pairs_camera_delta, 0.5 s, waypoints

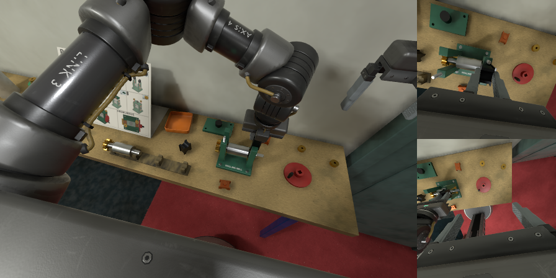R 349 -64 362, 0 59 81, 98 17 -12, 110. L 160 -6 567, 8 36 93, 96 23 -18, 27. Base. Head 12 54. Camera 1484, 0 -59 -81

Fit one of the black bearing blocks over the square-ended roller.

R: position x=+0 y=+0 z=+0 | L: position x=+0 y=+23 z=+31 rotation rx=-0.4 ry=+1.1 rz=-0.8 grip=-27 | base forward=+0 left=+0 turn_left=+0.0
